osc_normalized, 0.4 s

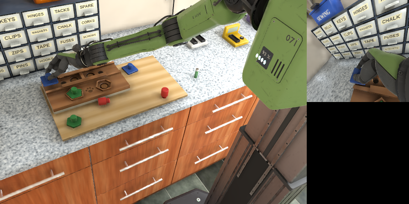R 517 -583 1011, 80 14 -58, 11 -99 -8, 7, tips 15 32 124, 15 64 125, 6 45 62, -10 43 55. Base. Camera 552 293 1722, -35 -61 -71, -90 42 8

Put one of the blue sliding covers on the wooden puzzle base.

[-0.022, -0.018, -0.060, 0.000, 0.000, 0.000, 1.00, 0.000, 0.000, 0.000, 0.000, 0.000, 0.000, 0.000, 0.000, 0.000, 0.000, 0.000, 0.000, 0.000, 0.000, 0.000]
